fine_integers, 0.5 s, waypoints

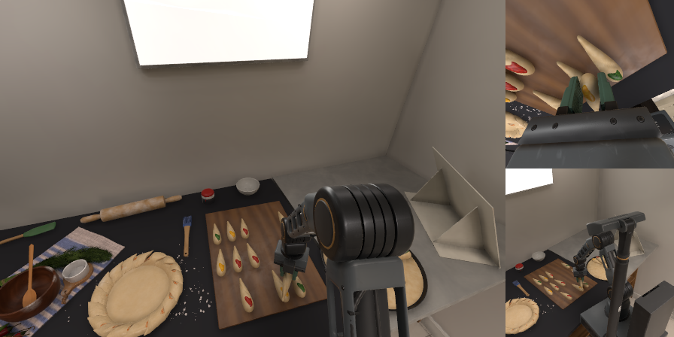R 449 4 73, -1 1 -100, -42 -91 0, 27. Base. Camera 29 158 739, 84 -8 -54, -9 -100 0
44917,362,7253,-30630,6690,141,2739,0,0,0

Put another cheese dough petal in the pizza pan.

45479,-17228,6806,-27557,14985,97,2577,3,0,0
